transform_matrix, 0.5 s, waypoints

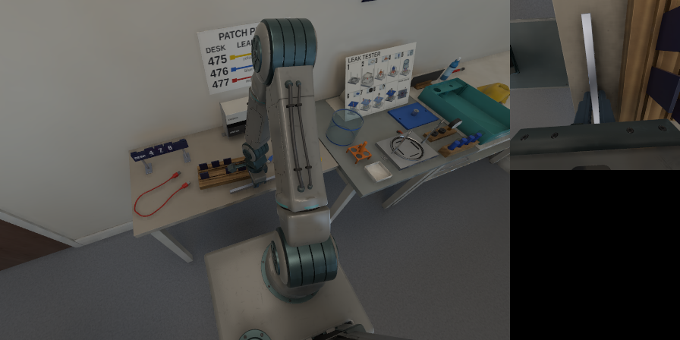R 419 -17 16, 0 0 -100, 100 4 0, 10. Base. Camera -8 127 766, 54 -18 -82, -32 -95 0
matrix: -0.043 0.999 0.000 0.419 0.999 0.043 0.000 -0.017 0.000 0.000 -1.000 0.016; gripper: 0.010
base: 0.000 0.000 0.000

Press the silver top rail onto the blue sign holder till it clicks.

matrix: -0.042 0.999 0.001 0.433 0.999 0.042 0.000 0.006 0.000 0.001 -1.000 0.134; gripper: 0.000
